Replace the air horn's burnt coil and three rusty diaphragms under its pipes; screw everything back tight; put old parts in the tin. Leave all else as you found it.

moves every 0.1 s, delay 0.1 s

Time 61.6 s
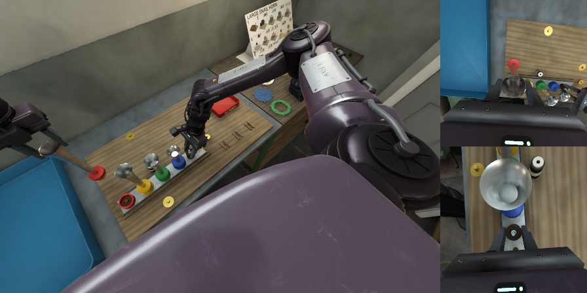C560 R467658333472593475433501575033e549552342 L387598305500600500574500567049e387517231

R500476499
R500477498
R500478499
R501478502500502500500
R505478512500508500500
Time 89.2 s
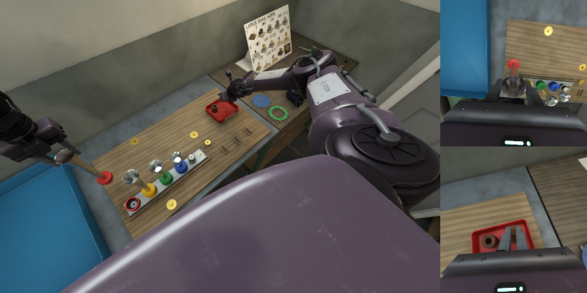C560 R503667427466577554585501552009e560566338 L387611304500600500574500567049e386522232

hold
R499499498
hold
hold
R500498498
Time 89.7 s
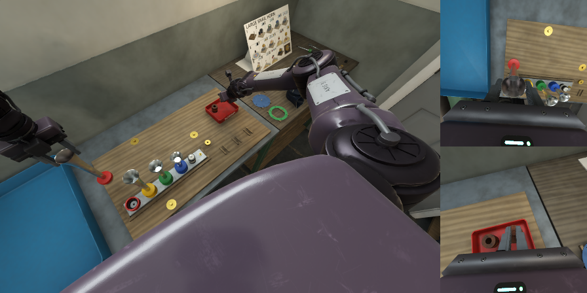C560 R503667427466577554585501553009e560566338 L386611304500600500574500567049e386522232

hold
hold
R500510497
R501522497
R501524498
R500520498
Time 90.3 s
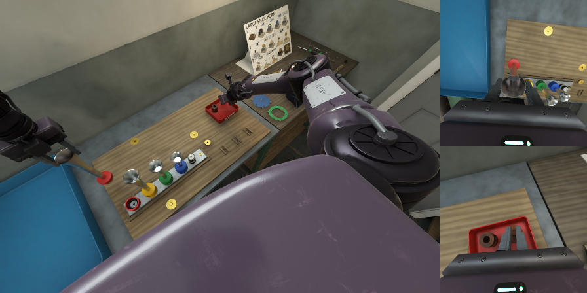C560 R503672426466577554585501553009e557569338 L386611304500600500574500567049e385522232

R500511498
hold
hold
hold
R500499498
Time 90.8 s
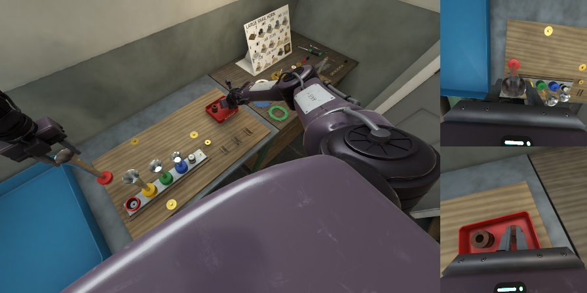C560 R503678426466577554585501552009e554574337 L387611304500600500574500567049e386522232

R500499498
R500499498501500499515
hold
R500498498500500500500
hold
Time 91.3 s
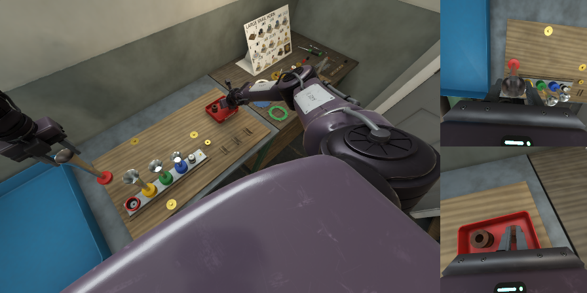C560 R503678426467576555585499552009e554574337 L386611304500600500574500567049e386522232

hold
hold
R500491497500500500503
R500479496
R500470487e519474505
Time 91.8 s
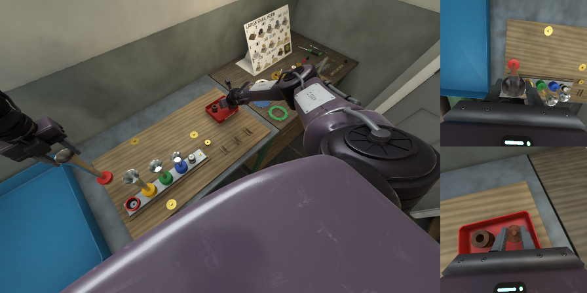C560 R503677426466577555585500552027e555573337 L387611304500600500574500567049e386522232

R498469470
R495474456500499500500
R493483449500497500500
R489490447500496500500
R486494447500495500500
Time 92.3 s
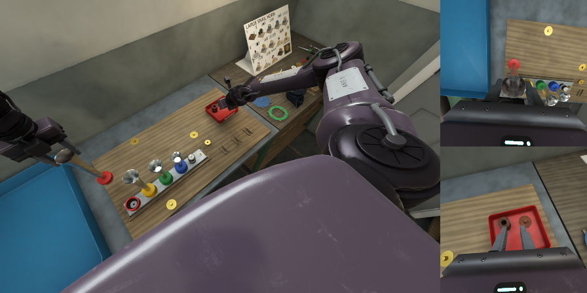C560 R501663409465576554584500554027e572559336 L386611304500600500574500567049e385522232

R485495447500495500500
R484497447500495500500
R483498447500495500500e501498500
R483498447499495500500
R482498448500495500500
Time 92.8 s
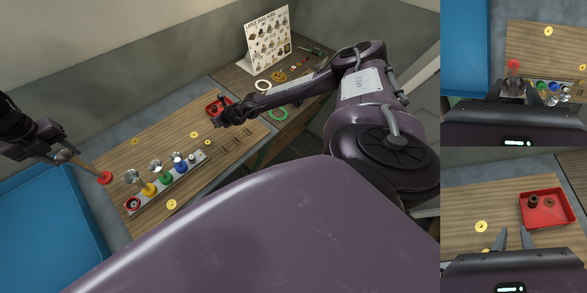C560 R493661380461577551579499561027e579557334 L386611305500600500574500567049e385522232

R482499448500495500500
R482499448500495501500
R482500449500496500500
R481500448500496500500
R480500448500495500500e478510507
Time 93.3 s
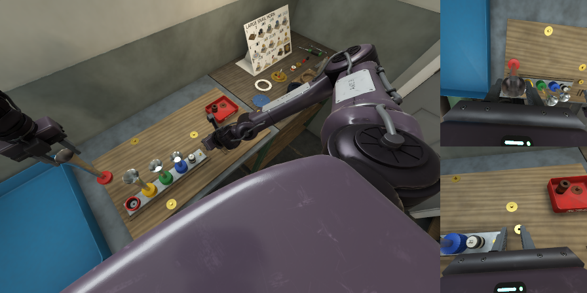C560 R483661352457577547573499568027e576561335 L386611305500600500574500567049e385522232

R482501448500495500500e475511507
R481500449500495500500e472514506
R481501449500495500500
R481501449500495501500
R481501448500495501500
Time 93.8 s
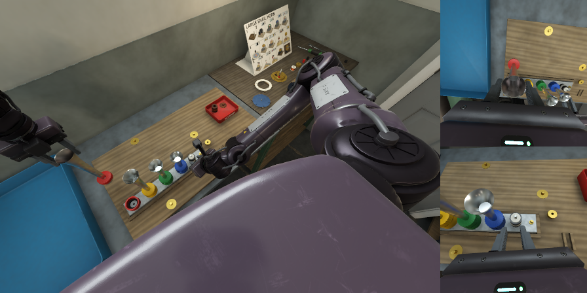C560 R473661326453577543567499574027e562568338 L386611305500600500574500567049e386522232

R481502449500495500500
R480503449500496500500
R479504450500496500500
R479506453500495500500
R481508459500496500500
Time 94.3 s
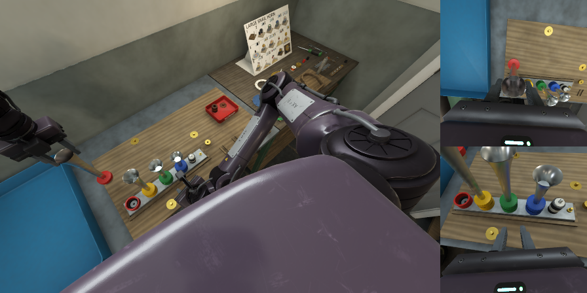C560 R462663298449577539560500580027e540579335 L386611305500600500574500567049e386522232

R486508469500497500500
R491508482
R495506492500499501500
R498504498
R500502500499499500500
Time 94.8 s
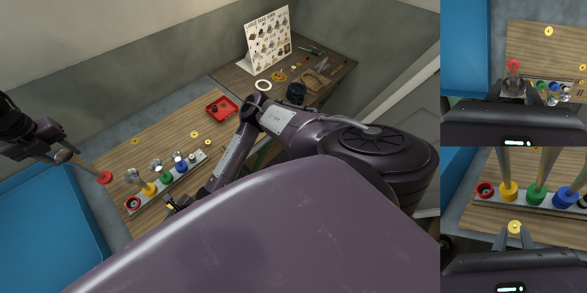C560 R453667281447576536556499583027e528587329 L386611305500600500574500567049e386522233

hold
hold
hold
R501499499
R498503502
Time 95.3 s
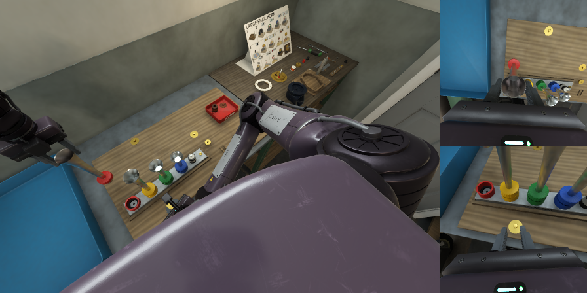C560 R453668281447577535555500583027e529588329 L386611305500600500574500567049e386522233

R493511507
R491516509
R492516507
R494516505
R497516503
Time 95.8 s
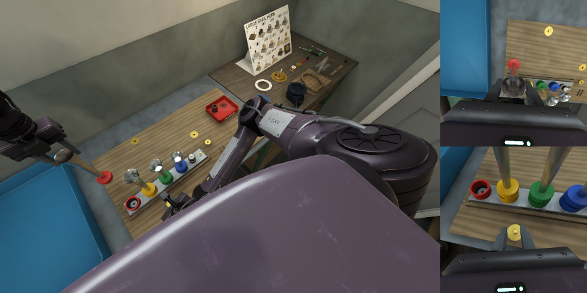C560 R449674284447577535555500583027e528590327 L386611305500600500574500567049e386522233

R499511501
R501504500
hold
hold
R501499500501500500473
hold
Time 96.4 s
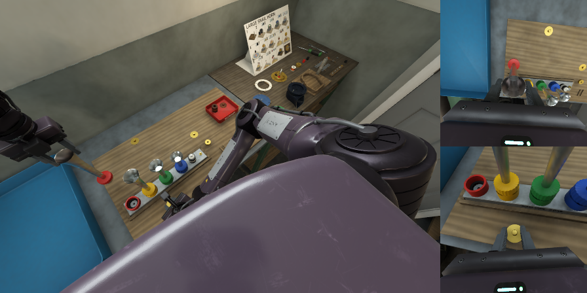C560 R448679285447577535555500583027e527591326 L386611305500600500574500567049e386522233

hold
hold
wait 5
R502500500
R503500500
hold
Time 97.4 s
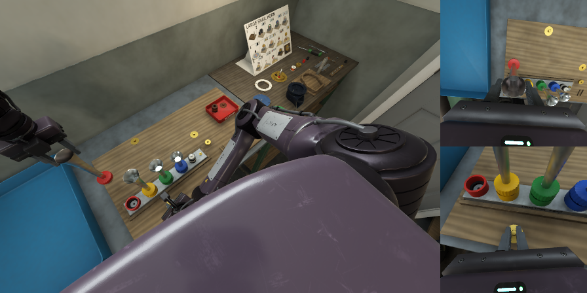C560 R447679285447577536555499583010e526591326 L386611305500600500574500567049e386522233

hold
hold
R502490500500501500500
R499479499500502501500
R486473495500505501500
R473472490500509500500
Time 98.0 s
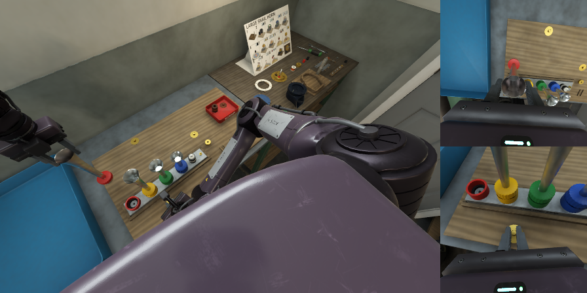C560 R447675285447576537556500583010e528590326 L386611305500600500574500567049e386522233

R463477486500511500500
R458483484500510500500
R460486485500509500500
R466488488500508501500
R477491491500505501500
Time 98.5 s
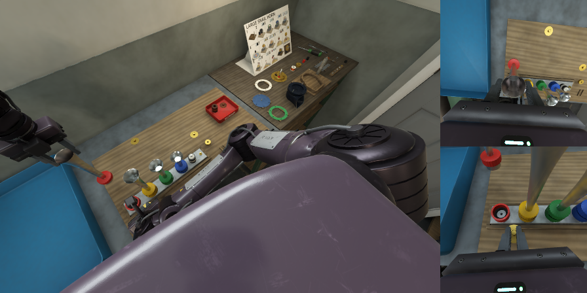C560 R428663279455577545570499571010e520603311 L387611305500600500574500567049e386522233

R487494494500503501500
R494496497
R498497499500501500500
hold
hold
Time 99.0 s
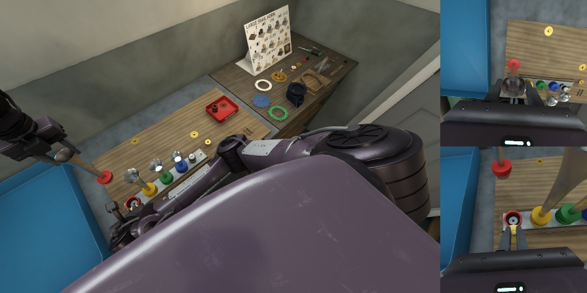C560 R419661276458577548575500566010e513604305 L387611305500600500574500567049e386522233

R494503506504500504500
R487508513507500507500
R485510516508500507500
R487510516507499507500
R490509513505499505500
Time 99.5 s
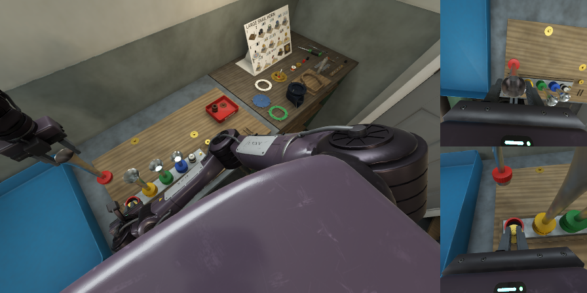C560 R414664281452569555575500566010e507599306 L387611305500600500574500567049e386522233

R494508508
R499507502
R502505499
R503503498
R503503498
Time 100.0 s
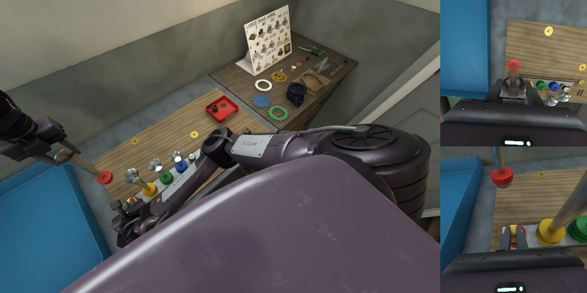C560 R411669285449564557575500567010e504597305 L387611305500600500574500567049e386522233

R502504499498500499500
R501505500496500497500
R500505500492500493500
R500505501490500491500
R501503500493500494500
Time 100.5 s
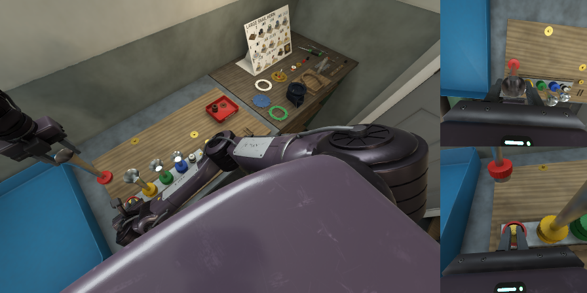C560 R411671285453571553575500566010e507600304 L387611305500600500574500567049e386522233

hold
hold
R502500500500500500510
R502500500500500500506
hold
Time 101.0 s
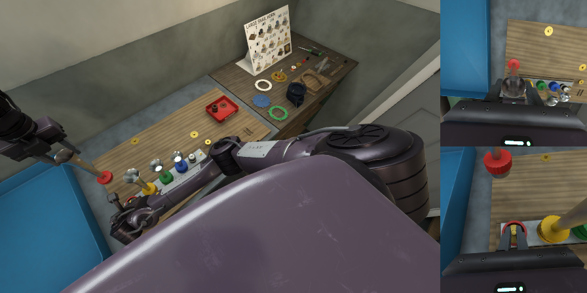C560 R411672285457576548575500566010e509603302 L387611305500600500574500567049e386522233

hold
R501498499
R504489496
R508480492
R513479487
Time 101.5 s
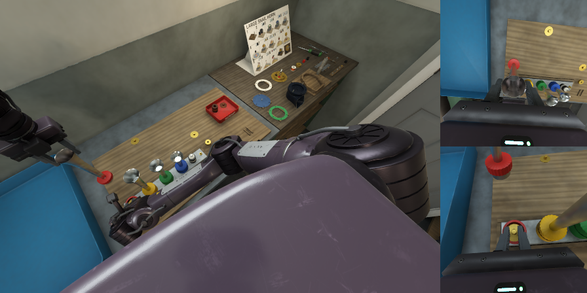C560 R412671284457576548575500566016e509603303 L387611305501600500574500567049e386522233

R519482484500499500530
R528486490499496497500
R537489501498492494500
R543493514497489492500
R545498525497487491500
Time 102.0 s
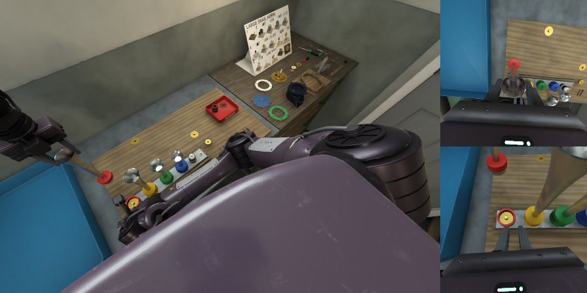C560 R426661280458580542568497573026e520605309 L387611305501600500574500567049e386522233

R544501530497487491500e562511501
R542501530497487491500e561512489
R541502531497487491500e555512479
R541502533498487491500e545513470
R540502534498487491500e533514464
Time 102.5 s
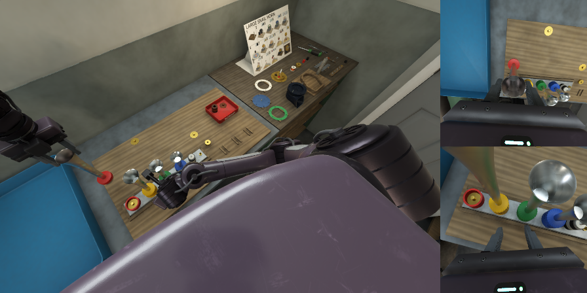C560 R447662295463588528549492587046e552611306 L386611305500600500574500567049e386522232

R539502536497488491500e516514463
R538503539497488491500e499512469
R535503539497488491500e487508487
R525501534498489492500e489493524
R517500530498492494500e500473558
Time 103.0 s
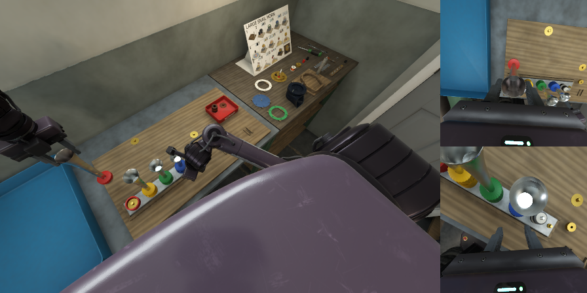C560 R468663316473595515523491597046e560617291 L386611305500600500574500567049e386522233

R517500530498493494500e505467559
R518500536498491493500e501466549
R517500543497489492500e495464545
R516500548497488491500e489464540
R514500550497487491500e483467533
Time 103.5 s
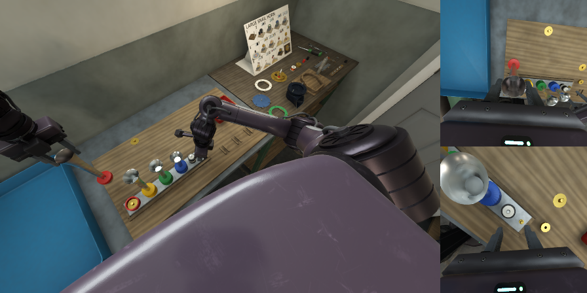C560 R479664338486599506501494600046e562600318 L386611305500600500574500567049e386522232

R512503546497488492500e479471527
R510507539498490493500e478476521
R507510527499492495500e480484514
R504510514500495496500e484491507
R503507504500497498500e489496504
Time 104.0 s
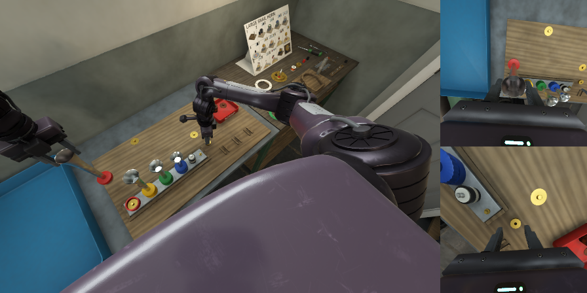C560 R484667358498600500483500598046e553585331 L387611304500600500574500567049e386522232

R501503500e494497503
R501501499e495498502
hold
hold
hold
hold
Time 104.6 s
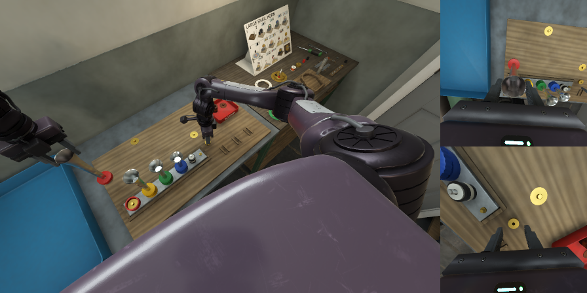C560 R484670360500600500480500598046e551584333 L387611304500600500574500567049e386522232

R500499498
R500499498
R500499498
hold
hold
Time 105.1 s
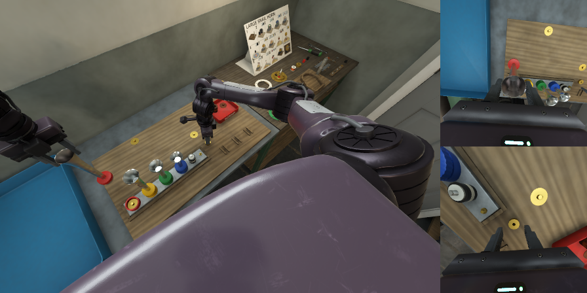C560 R484670360499600500480500598046e551584333 L387611304500600500574500567049e386522232

R501508499e493499501
R501517499500500499500e491498502
R501518499
R500515499
R501513499
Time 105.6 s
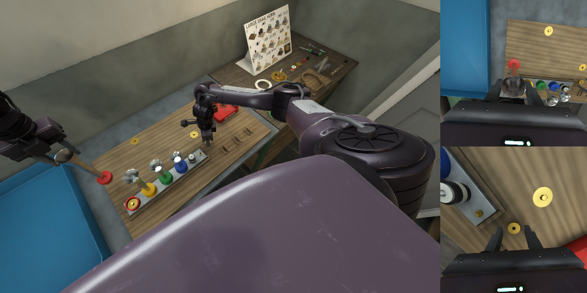C560 R484676360500600500480500598046e549584333 L387610304500600500574500567049e386522232

R501512499
R501507499
R501502499
hold
R501499498500500500460
R501499498500500500460
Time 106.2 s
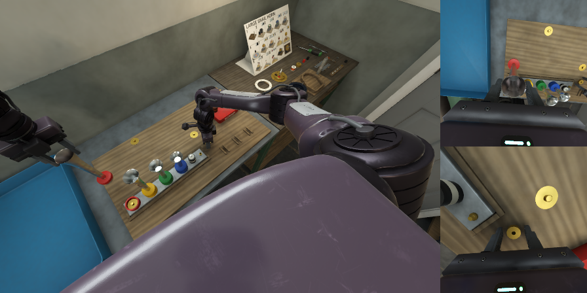C560 R484681360500600500480500598046e548585332 L387610304500600500574500567049e386522232

R501499499500500500460
hold
hold
R500499499501500500462
hold
hold
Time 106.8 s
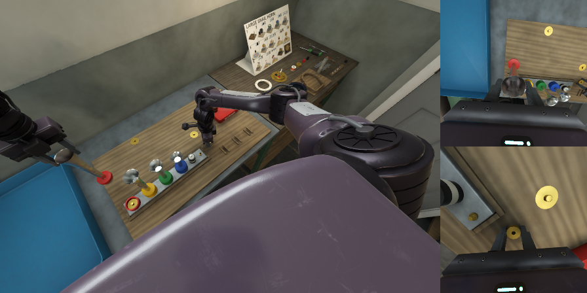C560 R484681360500600500480500598029e548585332 L387610304500600500574500567049e386522232

hold
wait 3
R501489498 L507503489502500498500
R500479497 L514507479505500495500
R494471489 L518510471507499493500
R489467480e496485508 L518511469507499493500
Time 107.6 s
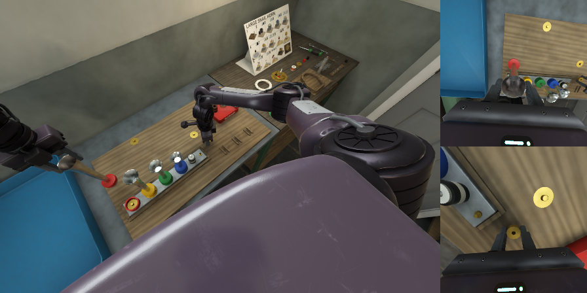C560 R484677359500600500480500598029e549584332 L389612300504600503574495567049e383524224

R482469472e490479510 L515509471505499494500
R479474466499500500500e484479510 L511507477504500495500
R478477464e480480509 L507506484503500497500
R479479465e478479508 L506503489501500498500
R482486469e478481506 L507501492
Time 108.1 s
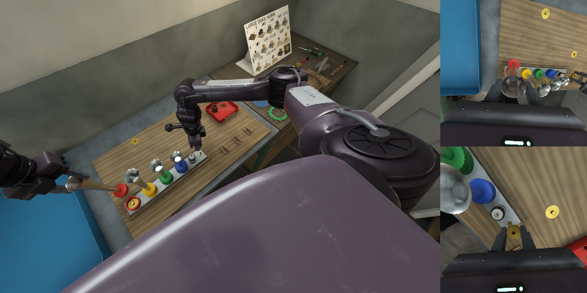C560 R473660342500600500480500598029e545574338 L397618287514598514572480567049e378531206

R486495476e480489502 L507501494
R493503486e486495500 L505500495
R499507494e492498500 L504499496
R501506498e495499500
R501503500e496495501 L503499499
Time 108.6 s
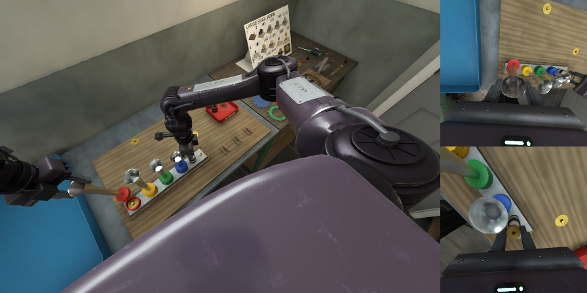C560 R468660333501600500480500598029e537568339 L399619284514598513572480567049e378532204

Re496498500
hold
hold
R502499499
hold
L504499497
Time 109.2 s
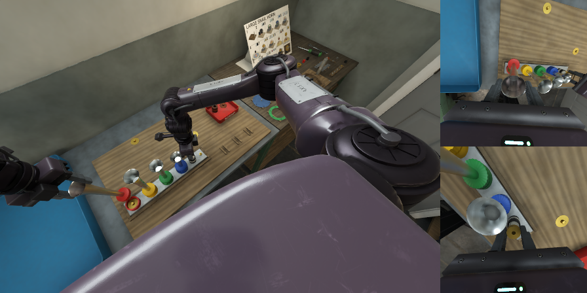C560 R467661333500600500480500598029e537568340 L399619284514598513572480567049e378532203

L509500492
L513501488
L514502486
L511503488500500499500
L508504492
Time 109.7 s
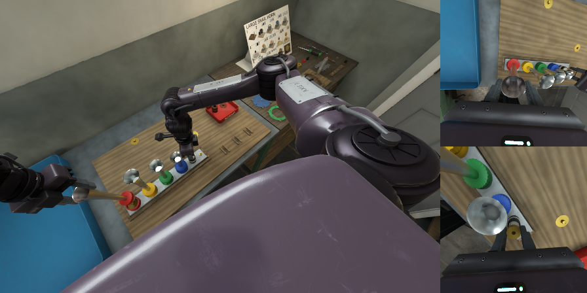C560 R467661333500600500480500598029e537568339 L403620280514598514572480567049e378533200

L505504496
hold
hold
hold
hold
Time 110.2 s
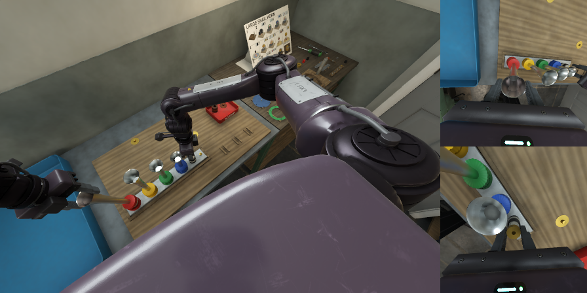C560 R467661333500600500480500598029e537568339 L405622278515598513572480567049e378534199

R502501500 L501499499
R502504500 L500500498
R502505500 L500501498
R501505499 L499500497
R501505499 L498499497
R501505500 L499499497
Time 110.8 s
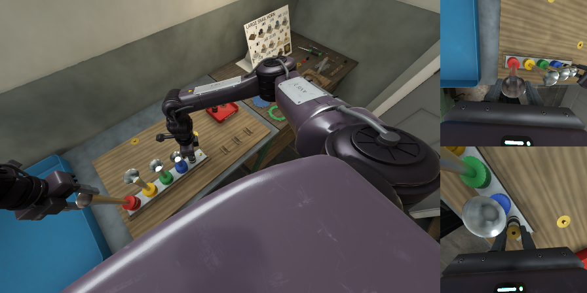C560 R468663334500600500480500598029e537569339 L405622277515598513572480567049e378535198

L500500497
L500500497500500501500
L500501498
L501502499
L503501501498500502500e500493513
